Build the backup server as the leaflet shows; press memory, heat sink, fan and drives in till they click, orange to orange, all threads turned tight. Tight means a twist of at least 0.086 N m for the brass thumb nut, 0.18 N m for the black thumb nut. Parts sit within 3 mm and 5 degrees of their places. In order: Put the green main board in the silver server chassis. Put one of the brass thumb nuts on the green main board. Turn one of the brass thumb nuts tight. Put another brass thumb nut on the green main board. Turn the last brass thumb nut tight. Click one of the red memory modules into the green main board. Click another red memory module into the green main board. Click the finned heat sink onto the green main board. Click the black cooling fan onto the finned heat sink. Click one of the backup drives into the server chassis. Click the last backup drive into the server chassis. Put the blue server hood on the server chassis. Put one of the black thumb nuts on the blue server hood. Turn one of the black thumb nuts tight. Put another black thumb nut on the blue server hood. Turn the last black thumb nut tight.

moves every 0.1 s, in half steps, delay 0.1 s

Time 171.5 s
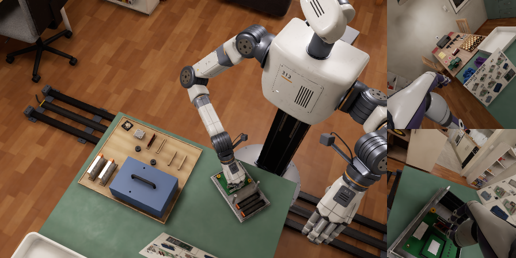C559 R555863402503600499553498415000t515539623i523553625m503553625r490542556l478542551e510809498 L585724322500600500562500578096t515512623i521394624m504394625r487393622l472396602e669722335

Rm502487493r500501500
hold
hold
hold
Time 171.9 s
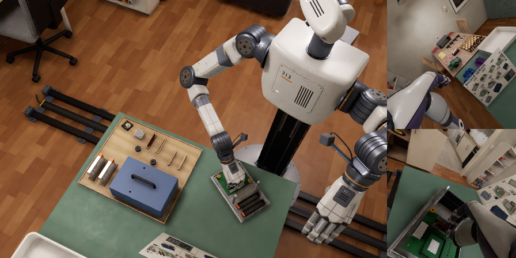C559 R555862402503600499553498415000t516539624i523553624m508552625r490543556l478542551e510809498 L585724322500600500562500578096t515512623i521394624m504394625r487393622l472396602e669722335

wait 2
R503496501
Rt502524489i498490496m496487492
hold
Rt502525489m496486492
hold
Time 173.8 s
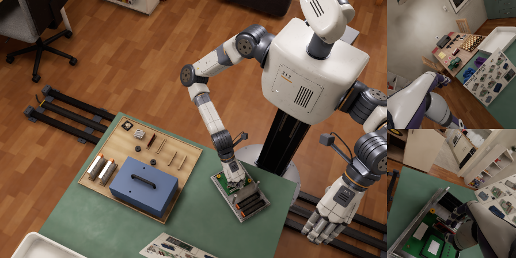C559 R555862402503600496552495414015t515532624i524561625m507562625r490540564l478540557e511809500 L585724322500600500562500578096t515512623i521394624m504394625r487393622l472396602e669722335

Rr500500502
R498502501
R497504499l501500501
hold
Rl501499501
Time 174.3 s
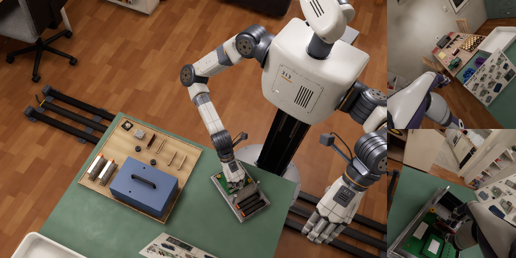C559 R555862402503600496552495414015t515532624i524561625m507562625r490540566l479540559e511809500 L585724322500600500562500578096t515512623i521394624m504394625r487393622l472396602e669722335

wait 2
Rt500504500i500495500m500496500
R500500500500498500500
Ri500494500m500496501
R500500500500500500500t500504500i500494499m500496500
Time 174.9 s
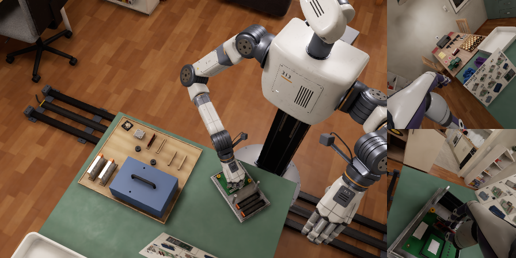C559 R555862402503600496552495415008t515535624i524557626m507559625r490540566l479539560e511809500 L585724322500600500562500578096t515512623i521394624m504394625r487393622l472396602e669722335

Ri500494500m500495500
Rt500503501m500494500
R500498500t500499500i499500500m500495500
R500496500t500506498i499496498m499498499
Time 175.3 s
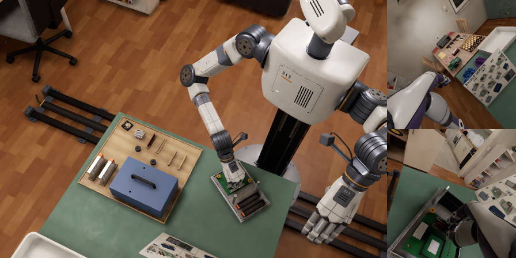C559 R555862402503600496552495415002t515536625i524553626m507553626r490540566l479539560e511809500 L585724322500600500562500578096t515512623i521394624m504394625r487393622l472396602e669722335

R500496500t502517493i498492496m499495496r500500497l500501498
Rt503527489i497487495m499492494l500500497
Rt503527488i496487494m499490494r500500497l501500497
Ri496486494r500500497l501500498
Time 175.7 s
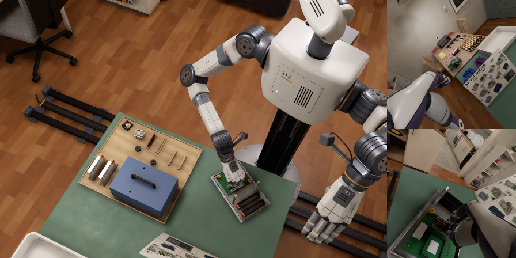C559 R555861402503600496552495415000t515539624i524552626m506553625r490540563l479539557e511809500 L585724322500600500562500578096t515512623i521394624m504394625r487393622l472396602e669722335

Rt503525489m499489494r500500497l501501498
R500498500500502500500l500500498
R500492500504504500500r500500497l500500498
R499488498508504497500
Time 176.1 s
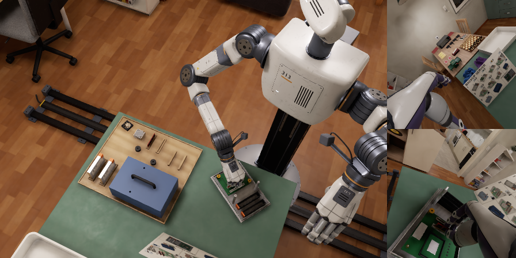C559 R555861402503600497551496414000t515538624i525552625m506553625r490540560l479539554e511809500 L585724322500600500562500578096t515512623i521394624m504394625r487393622l472396602e669722335

R497490495514506496500r500501497l500501498
R500494496512506497500
hold
R500498500502500499500r500501498l500501498
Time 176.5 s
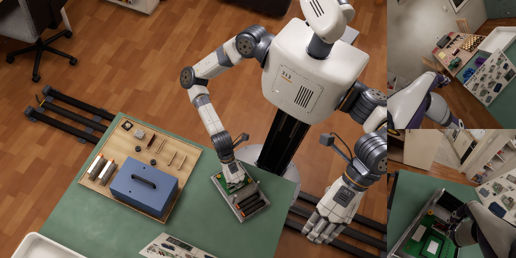C559 R555859402505600504548501412000t515538624i525551625m506553625r490541558l479540553e511810497 L585724322500600500562500578096t515512623i521394624m504394625r487393622l472396602e669722335

hold
hold
R500508500501504502500r499502499
R502512499502508503500
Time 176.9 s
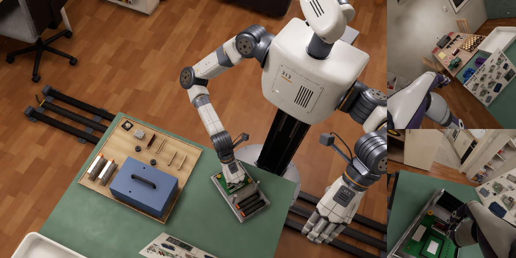C559 R555860402505600504547501412000t515538624i525551625m506553625r490542556l478541551e511810497 L585724322500600500562500578096t515512623i521394624m504394625r487393622l472396602e669722335

R502514499
R500514500
R498516501
R497514502
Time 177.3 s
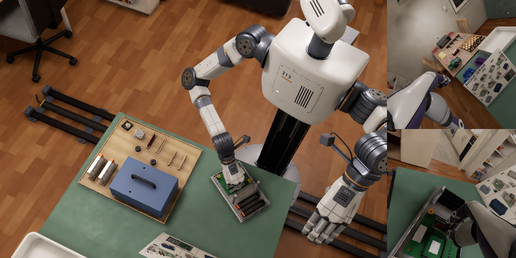C559 R555862402504600504545502411000t515538624i525551625m506553625r490543556l478541551e512811497 L585724322500600500562500578096t515512623i521394624m504394625r487393622l472396602e669722335

R496518505
R496522505
R494522506
hold
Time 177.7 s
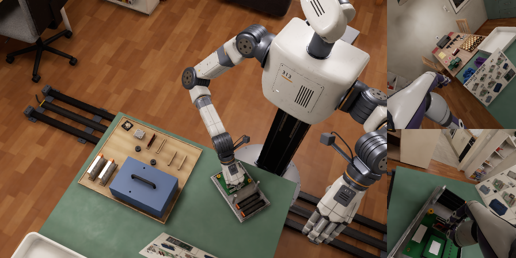C559 R555863401504600504545501411000t515538624i525551625m506553624r490543556l478541551e512811497 L586724322500600500562500578096t515512623i521394624m504394625r487393622l472396602e669722335

hold
R495514503
R497506502
R498500501
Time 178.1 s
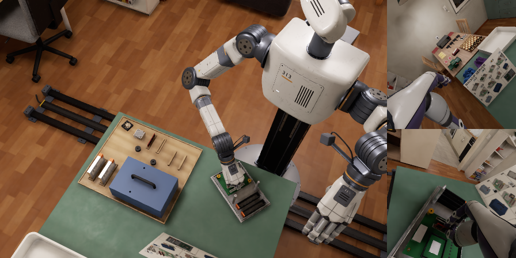C559 R555863402504600504545502411000t515538624i525551625m506553624r490543556l478541551e512811497 L586724322500600500562500578096t515512623i521394624m504394625r487393622l472396602e669722335

R500496500
R500496500
hold
hold
R500498500
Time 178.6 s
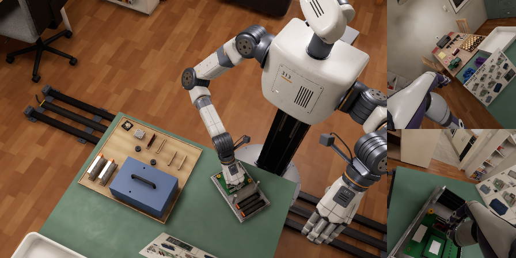C559 R555863402504600505545503411000t515538624i524552625m506553625r490543556l478541551e512811497 L585724322500600500562500578096t515512623i521394624m504394625r487393622l472396602e669722335

R500500500t502519492i496490495m499491495
Rt501507498i499497499m500497499
Rt500499500i500501500m500501500
R499500498500498500500t500497500i501503500m500503500
Rt500496500i501504500m500504500
R500502500i500503500
hold
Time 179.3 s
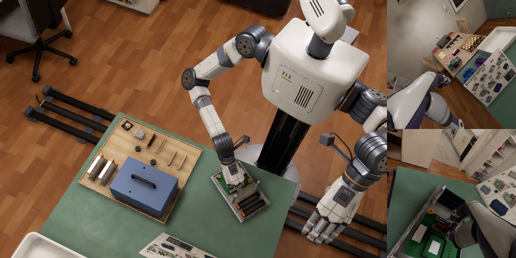C559 R555863401504600505546502411008t515534624i525556626m506558625r490543556l478541551e512811496 L585724322500600500562500578096t515512623i521394624m504394625r487393622l472396602e669722335

Rt500501500i499504500m500501500r500499502l501498502
R500490500i499503500r500498506l501498505
R500470500r500499505l500499504
R484458508500498500500m500501500r500499503l500499503
R459462524500492500500r501498504l500501503
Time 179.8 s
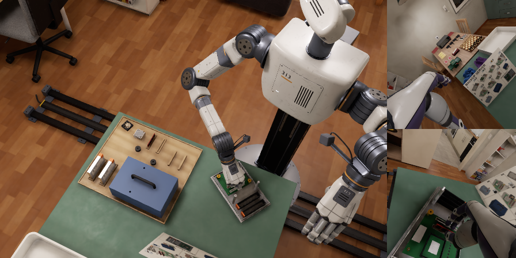C559 R555860402504600505546502411009t515535624i524559626m506558625r490541560l479539555e512810496 L585724322500600500562500578096t515512623i521394624m504394625r487393622l472396602e669722335

R432472542498486501500
R413480554497482499500r500499503l500501503
R402486559497482499500r500500502
R400490560497480499500r500501502l501499502
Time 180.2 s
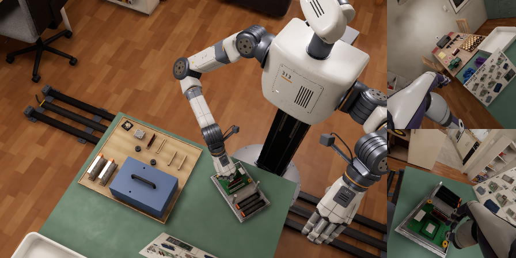C559 R540853410503600503555501416009t515535624i524559626m506559625r490539564l478540558e499796507 L585724322500600500562500578096t515512623i521394624m504394625r487393622l472396602e669722335

R402492559497480499500l501499501
R400494560497480499500
R400498560500480500500
R399498561500480500500
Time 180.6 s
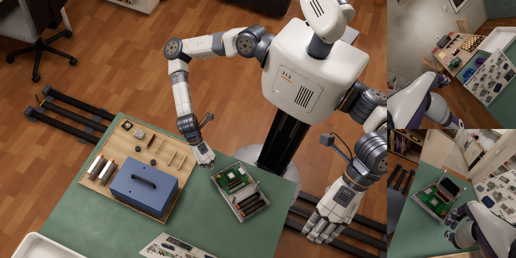C559 R522852421503600502564500424009t515535624i524559626m506559625r491540566l479539560e493785515 L585724322500600500562500578096t515512623i521394624m504394625r487393622l472396602e669722335

R399498561497480499500
R401500561497480499500
R401502561497478499500
R400504560497478499500
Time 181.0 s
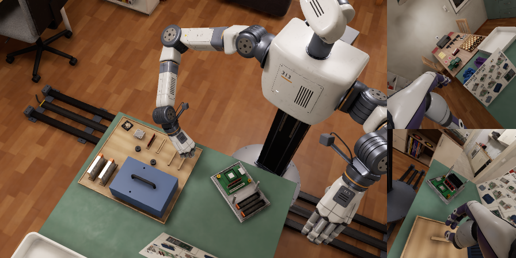C559 R499851434503600500576498435009t515535624i524559626m506559625r491540566l479539560e491774522 L585724322500600500562500578096t515512623i521394624m504394625r487393622l472396602e669722335

R400506560497480499500
R400508560497480499500
R404510557500480500500
R409512554500480500500
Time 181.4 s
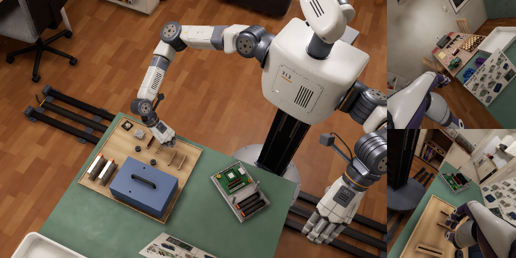C559 R478853446504600498584496446009t515535624i524559626m506559625r491540566l479539560e490774521 L585724322500600500562500578096t515512623i521394624m504394625r487393622l472396602e669722335

R424516544500484500500
R447520532500490500500
R469518518500494500500
R488510508501496502500
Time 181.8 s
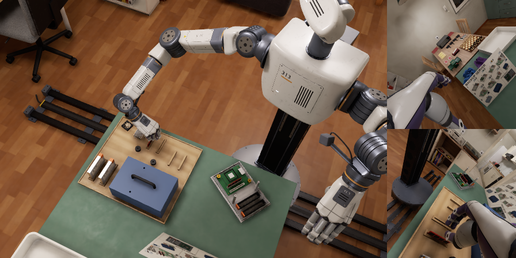C559 R464856454505600498589495455009t515535624i524559626m506559625r491540566l479539560e489778515 L585724322500600500562500578096t515512623i521394624m504394625r487393622l472396602e669722335

hold
hold
R500500500
R500502500
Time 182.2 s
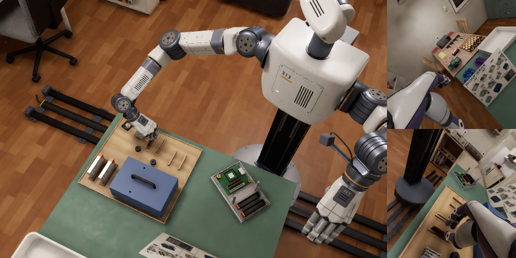C559 R463857455504600498590496456009t515535624i524559626m506559625r491540566l479539560e489778515 L585724322500600500562500578096t515512623i521394624m504394625r487393622l472396602e669722335

R498512497500498500500
R500524496
R501530494500496500500
R502530496
